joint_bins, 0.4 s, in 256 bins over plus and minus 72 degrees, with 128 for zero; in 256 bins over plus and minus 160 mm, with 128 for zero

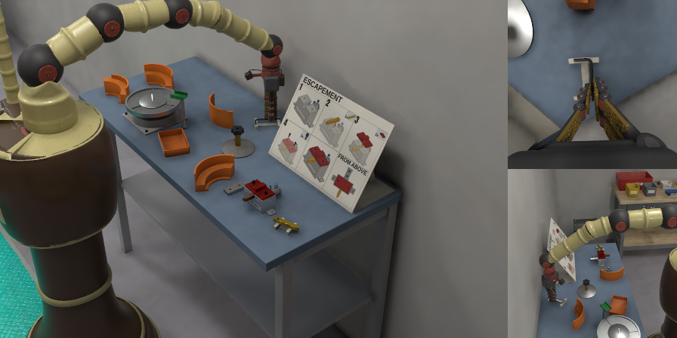R joints -2 68 15 43 0 53 30, 828 28 32, -1 0 -100, 47 88 -1, 5. Torso joints 389. Base. Camera -356 -1879 1380, 41 71 -58, 86 -51 -1

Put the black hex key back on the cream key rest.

128 128 128 128 128 128 128 38 128 128 128 128
